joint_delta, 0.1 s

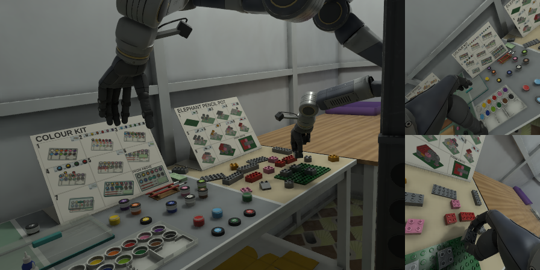R joints -2 -40 10 114 -30 -55 69, 232 -342 64, 0 -1 -100, 50 -87 1, 26, tips 15 27 124, 23 68 125, 7 68 125, -10 42 56, -22 42 51. L joints -2 102 101 113 -68 -98 -128, 363 400 331, 0 0 -100, -95 30 0, 96, tips 15 12 123, 21 -106 124, 4 -106 125, -13 -107 122, -28 -104 102. Torso joints 731. Base. Camera -95 856 422, 53 -82 -21, -85 -52 -9

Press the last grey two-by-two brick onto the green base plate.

R465421456522470580493485t502525491i498486496m499487495r500501500l500500500 Lt500500500 B500500500
